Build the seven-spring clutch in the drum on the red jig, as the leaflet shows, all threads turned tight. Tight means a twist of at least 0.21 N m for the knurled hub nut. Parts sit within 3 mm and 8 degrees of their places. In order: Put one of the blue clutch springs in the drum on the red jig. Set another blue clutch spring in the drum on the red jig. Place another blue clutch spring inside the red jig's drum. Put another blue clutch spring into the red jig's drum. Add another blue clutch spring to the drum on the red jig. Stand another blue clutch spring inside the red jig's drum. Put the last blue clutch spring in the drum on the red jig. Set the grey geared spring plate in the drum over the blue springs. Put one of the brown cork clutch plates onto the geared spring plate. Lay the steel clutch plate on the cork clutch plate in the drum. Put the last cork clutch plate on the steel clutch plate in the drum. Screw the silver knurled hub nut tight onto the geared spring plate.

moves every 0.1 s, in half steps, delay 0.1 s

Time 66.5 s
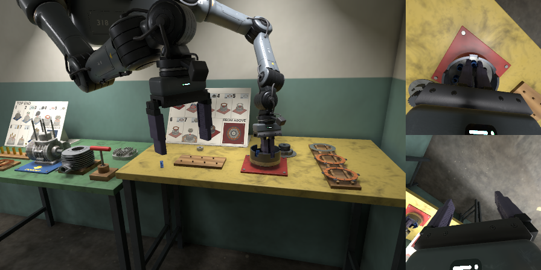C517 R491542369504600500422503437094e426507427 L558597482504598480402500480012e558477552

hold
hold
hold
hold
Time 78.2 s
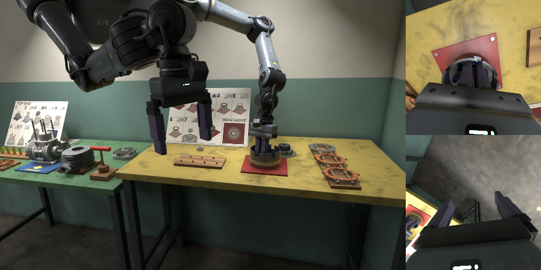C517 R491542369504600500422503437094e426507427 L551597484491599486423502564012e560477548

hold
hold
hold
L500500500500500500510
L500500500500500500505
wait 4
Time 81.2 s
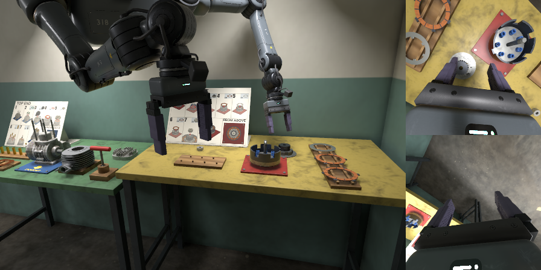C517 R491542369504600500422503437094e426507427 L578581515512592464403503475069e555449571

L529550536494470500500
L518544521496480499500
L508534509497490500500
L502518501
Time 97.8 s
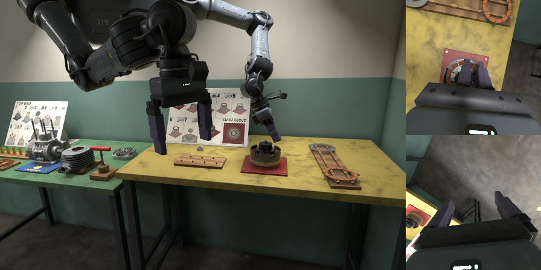C517 R491542369504600500422503437094e426507427 L569579485544589486477496403016e560470555

L595508543507498498500
L597512544507496498500
L595514546507496498500
L594516545507498498500
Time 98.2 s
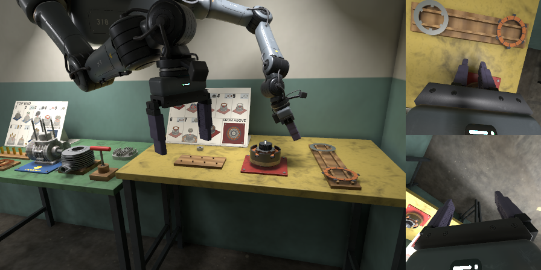C517 R491542369504600500422503437094e426507427 L590581494545589492479502402026e559466557

L594518545507498498500
L592522543507498498500
L589526541507498498500
L585530537504498498500
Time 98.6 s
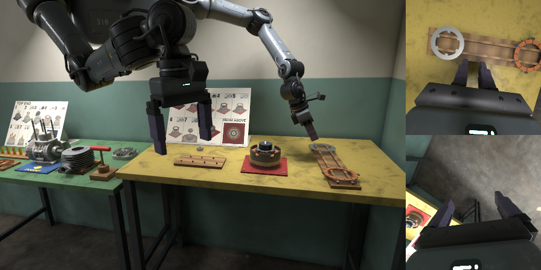C517 R491542369504600500422503437094e426507427 L611585504546589497480507402026e560469556

L573534532504498498500e501530469
L545534521e501528469
L518530507
L502518501
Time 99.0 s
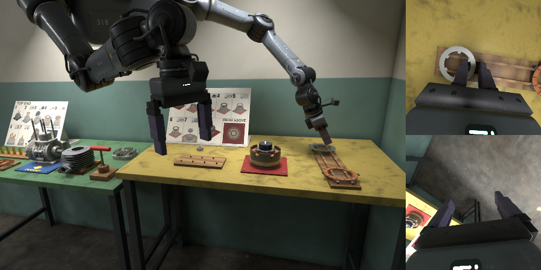C517 R491542369504600500422503437094e426507427 L626592511547589501481510402026e560475549

hold
hold
hold
hold
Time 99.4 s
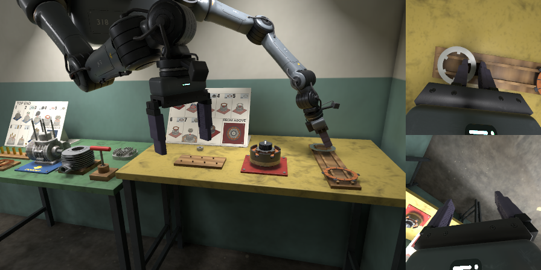C517 R491542369504600500422503437094e426507427 L627595511547588501482511402026e559477548

L500516500
L501530498
L497532497500498500500
L497524500
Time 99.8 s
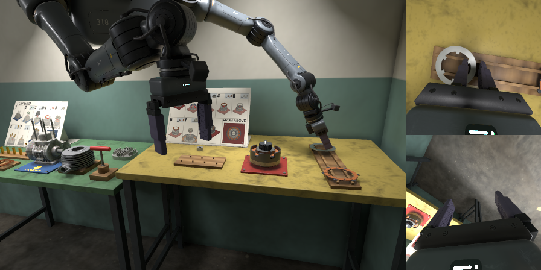C517 R491542369504600500422503437094e426507427 L627598511547588501481510402026e559480546

L502512501
L502504501
hold
L498500499500500500474
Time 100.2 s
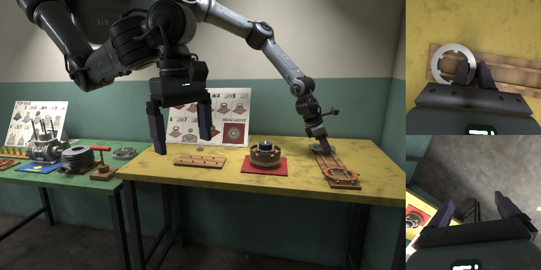C517 R491542369504600500422503437094e426507427 L627601511547588501482511402026e558482545

hold
hold
hold
hold
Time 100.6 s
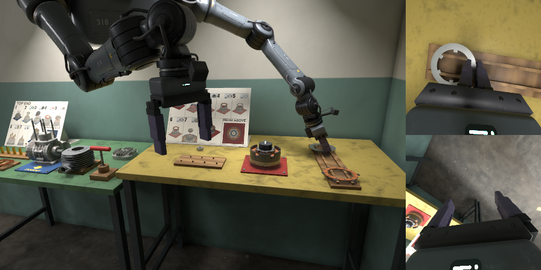C517 R491542369504600500422503437094e426507427 L627601511547588501482511402012e558482545

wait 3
L500476500
L496450499
L475438489498502499500
L444440475497502500500
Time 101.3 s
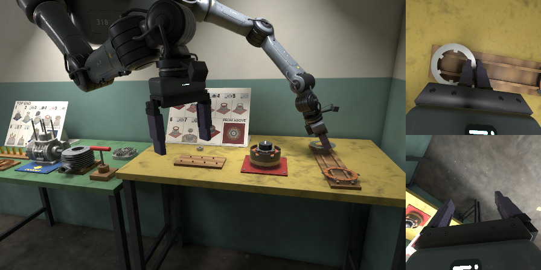C517 R491542369504600500422503437094e426507427 L626596511547588501483511402012e559478548

L421452466496502502500
L414462459496504502500
L409468458496504502500
L408470457495504503500
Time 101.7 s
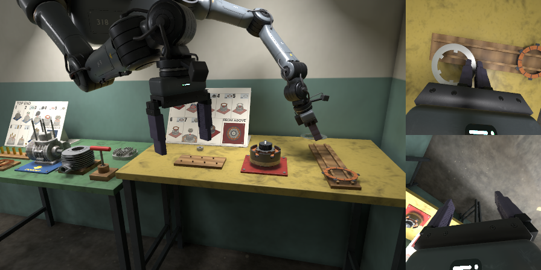C517 R491542369504600500422503437094e426507427 L611585504547588498480508402012e560468556

L406472458495504503500
L406474458496504502500
L405478457496504502500
L405478454493502502500
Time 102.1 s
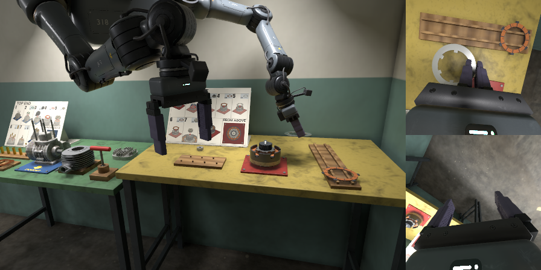C517 R491542369504600500422503437094e426507427 L591578495546589493477504403012e559465558

L406480455493502502500
L405484457496504502500
L406490458496504502500e504528469
L415498460
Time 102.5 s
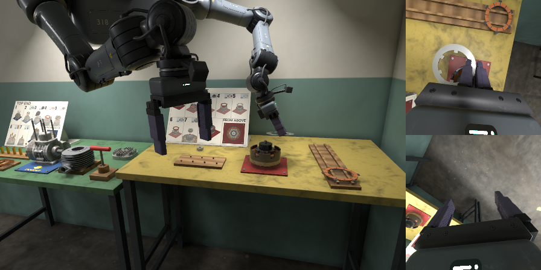C517 R491542369504600500422503437094e426507427 L569574485544589488475499403012e560468556

L444518473
L472536486500500500500
L490538496
L497532500
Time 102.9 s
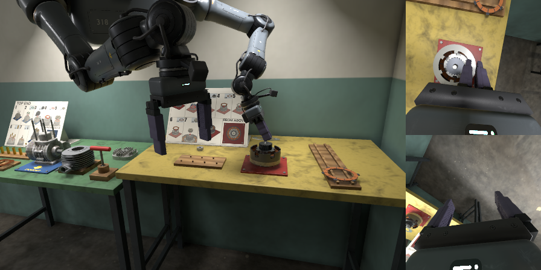C517 R491542369504600500422503437094e426507427 L556577479544589486474498403012e560476549

L500518500
hold
hold
hold
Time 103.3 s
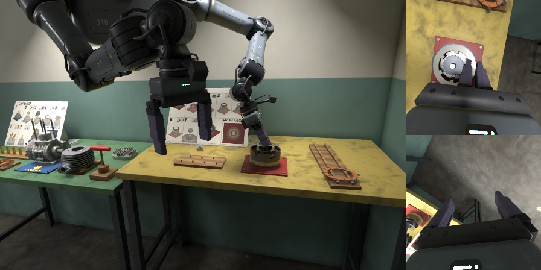C517 R491542369504600500422503437094e426507427 L556582479544589486474497403012e559478548

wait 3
L502508501500502500500
L503516503
L500520503
L497520500
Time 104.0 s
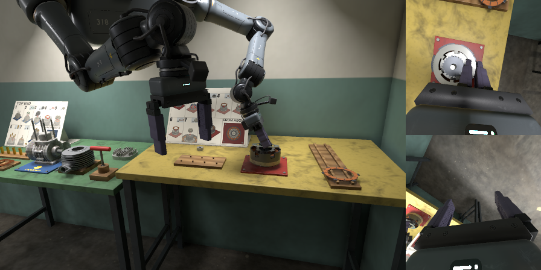C517 R491542369504600500422503437094e426507427 L556583479544589486473497404012e559478548

L498518499
L500516497
hold
hold
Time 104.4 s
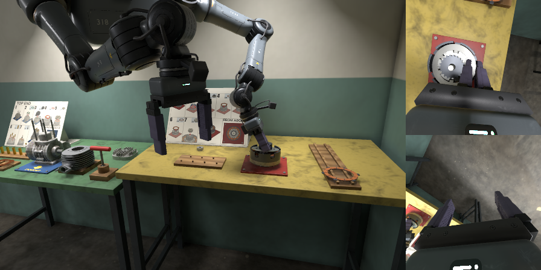C517 R491542369504600500422503437094e426507427 L556587479544589486473498404012e558480547

hold
L500502500500500500510
L500502500500500500507
hold
hold
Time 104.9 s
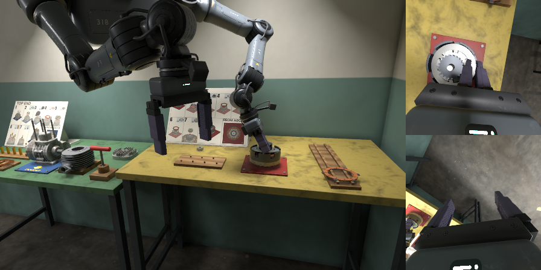C517 R491542369504600500422503437094e426507427 L556588479544589485473497404012e558480547

hold
hold
hold
hold
L500478503
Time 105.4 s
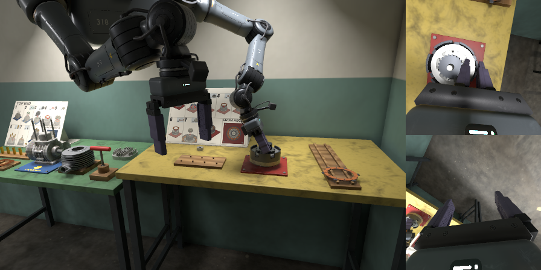C517 R491542369504600500422503437094e426507427 L556588478544589485473497404019e558480547

L507456501
L541454493
L574470485497498500507
L594486481497496500500
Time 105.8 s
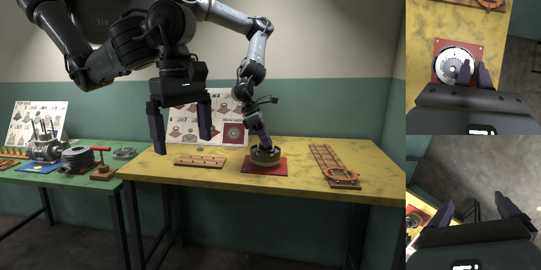C517 R491542369504600500422503437094e426507427 L559581478544589485473497404019e559477549

L599500480497496500500
L599508480496496502500
L601512482494496500500
L599516480496496499500
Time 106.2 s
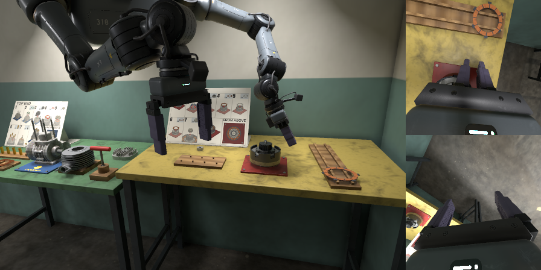C517 R491542369504600500422503437094e426507427 L581580474543589484476495403025e560474549

L596520481497496500500
L596524481496496502500
L596526481494496500500
L588532484496496499500
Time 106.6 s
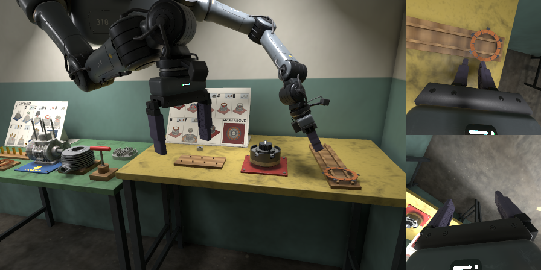C517 R491542369504600500422503437094e426507427 L602585470543589483479492403025e560478543

L573540486
L543538490
L517530496
L502518501
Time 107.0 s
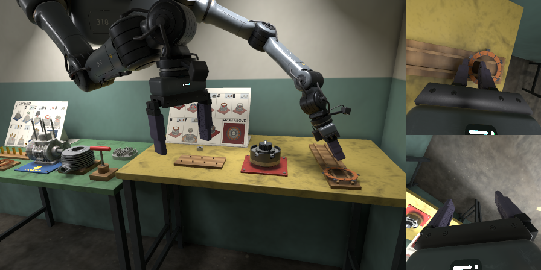C517 R491542369504600499422503437094e426507427 L618592467544588482481490402025e559485532

hold
hold
hold
hold
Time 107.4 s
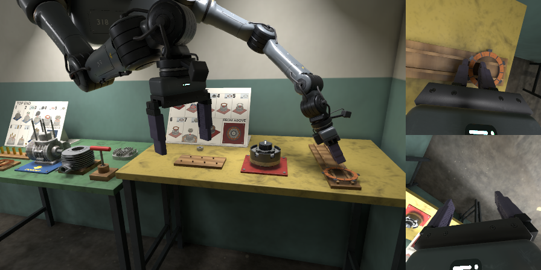C517 R491542369504600500422503437094e426507427 L618595467544588482481490402025e558486531

L500516500500498500500e498504487
L500530503
L499530502
L499524504
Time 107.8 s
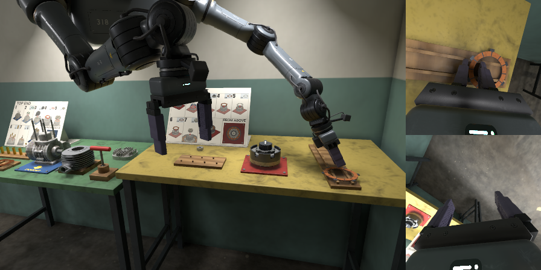C517 R491542369504600500422503437094e426507427 L618599467544588483482490402025e558488529

L500514500
hold
hold
L500500500500500500474
hold
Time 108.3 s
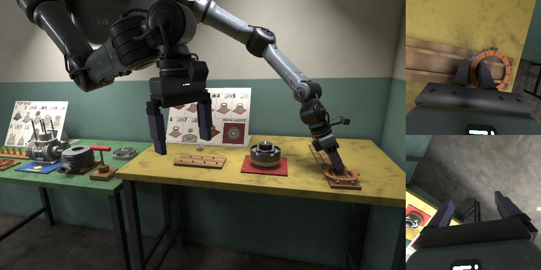C517 R491542369504600500422503437094e426507427 L618601467544588483482490402025e556490527

hold
hold
hold
hold
hold
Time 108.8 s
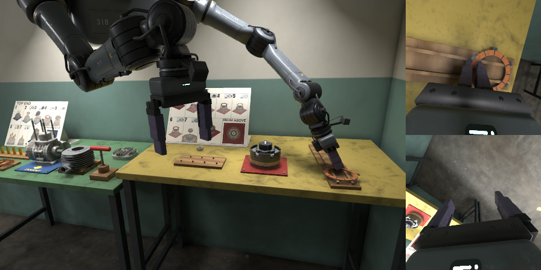C517 R491542369504600500422503437094e426507427 L618601467544588483482490402012e556490527

hold
hold
hold
L500476500
L495450503
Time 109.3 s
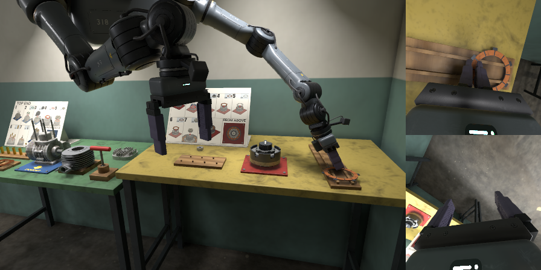C517 R491542369504600500422503437094e426507427 L618601467544588483482490402011e556490527

L477436517
L451438532503502500500
L428448543
L417458547503502500500
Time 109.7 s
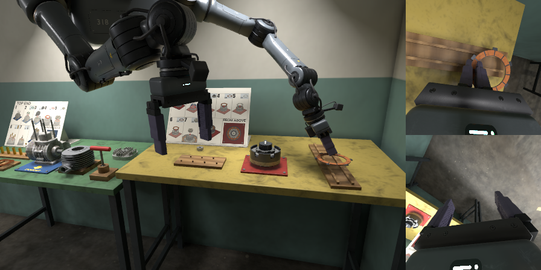C517 R491542369504600500422503437094e426507427 L611587472545588483481491402011e560481539

L413466551506504500500
L413470551508504499500
L412472553506504500500
L412474553506504500500
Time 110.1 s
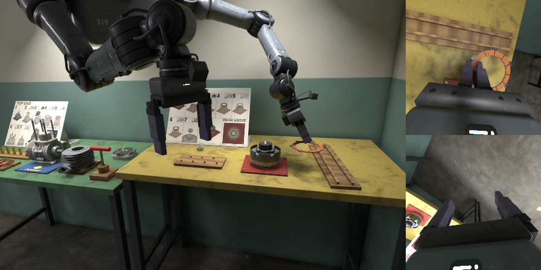C517 R491542369504600500422503437094e426507427 L592579483545588486479495402011e560471552

L410478554506504500500
L410482552506502500500
L411488550506502500500
L417498547
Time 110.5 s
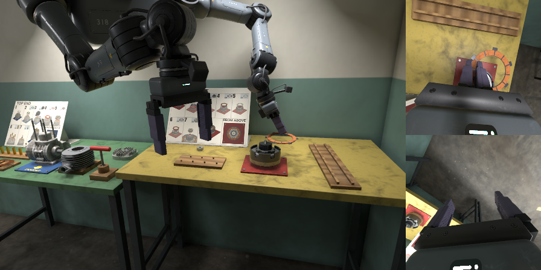C517 R491542369504600500422503437094e426507427 L572575494545588488476499403011e559463560

L446518532503502500500
L473536516
L490540505
L499532502
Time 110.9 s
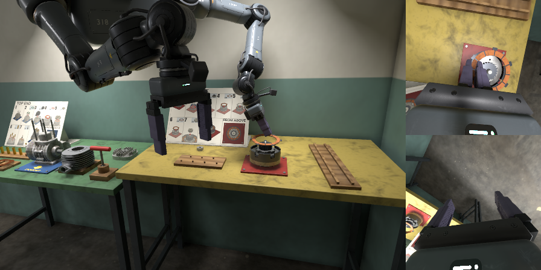C517 R491542369504600500422503437094e426507427 L562580500545589489475501403011e558463562

L501518498
L500506500
hold
hold
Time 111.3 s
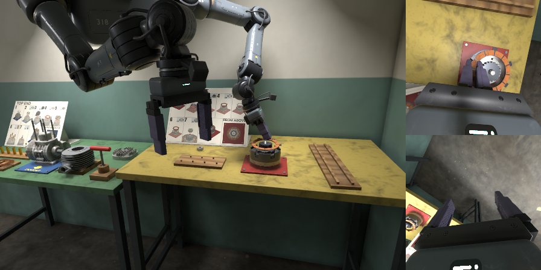C517 R491542369504600500422503437094e426507427 L562583500545589489475501403011e558466561

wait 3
L500506500
L500514500
L500516500
L500516500
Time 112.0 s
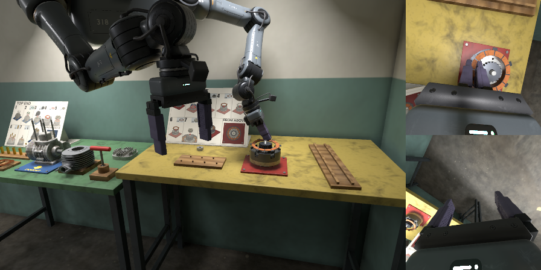C517 R491542369504600500422503437094e426507427 L562584501545589489475501403011e558467561

L501514498
L500512497
L500506500
hold
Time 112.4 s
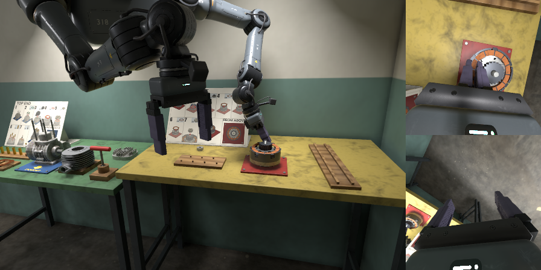C517 R491542369504600500422503437094e426507427 L562588500545589489475501403011e558470560

L500500500
hold
L500500500500500500510
L500500500500500500505
hold
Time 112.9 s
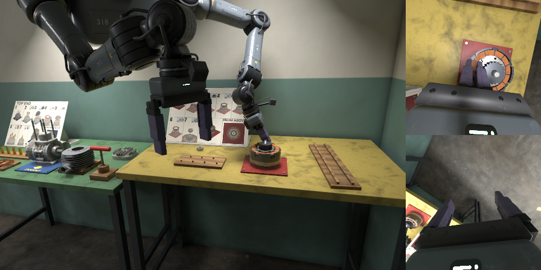C517 R491542369504600500422503437094e426507427 L562588501545589489475501403011e558470560

hold
hold
hold
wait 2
L500476500
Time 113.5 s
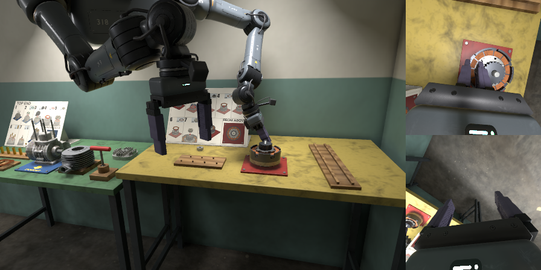C517 R491542369504600500422503437094e426507427 L562588501545589489475501403016e558470560

L495456503500498500500
L467458519499490504500
L432476539498482511536
L413494549497476516500
